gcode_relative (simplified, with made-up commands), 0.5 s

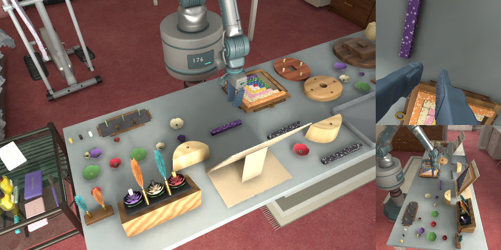R 574 -13 70, 0 1 -100, -99 -17 0, 27. Base. Camera 1384 -395 860, -67 15 -73, 27 96 -5

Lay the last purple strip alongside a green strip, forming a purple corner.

G91 G1 X63.3 Y-56.6 Z-10.2
